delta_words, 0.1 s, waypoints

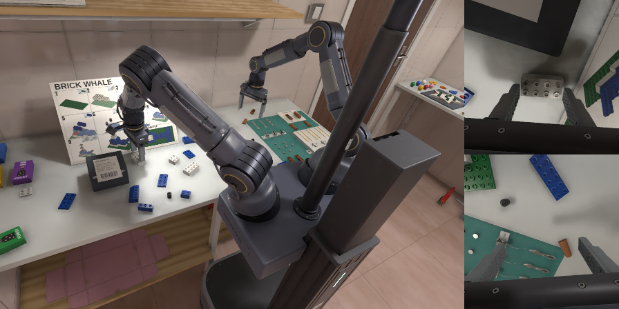R 172 629 1103, 1 100 0, -81 1 59, 103. L -277 709 811, 0 100 0, -65 0 76, 61. Base. Camera 1551, 9 63 77, 99 -13 0

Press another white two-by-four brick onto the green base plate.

R down 1 away 1 tipaway 0 L left 1 down 6 near 1 ccw 1 B500500500
